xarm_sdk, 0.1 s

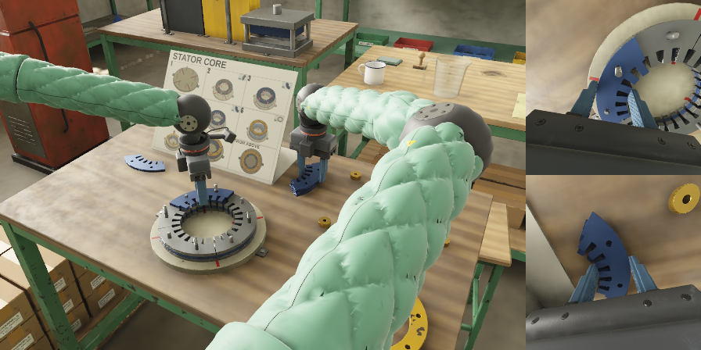R 979 -31 22, 0 0 -100, -10 -99 0, 50. L 752 168 55, 0 0 -100, -76 -65 0, 49. Base. Camera 50 -356 677, 74 38 -56, 43 -90 -3
right.set_servo_cartesian([978.5, -30.7, 22.5, 179.8, 0.0, -5.8])
right.set_gripper_position(383)
left.set_servo_cartesian([751.7, 168.0, 54.5, -179.9, 0.0, -49.4])
left.set_gripper_position(382)
base.move(0.0, 0.0, 0.0)

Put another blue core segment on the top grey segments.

right.set_servo_cartesian([977.8, -30.5, 22.7, 179.8, 0.0, -5.8])
right.set_gripper_position(305)
left.set_servo_cartesian([752.1, 168.2, 55.8, -179.8, -0.1, -49.3])
left.set_gripper_position(305)
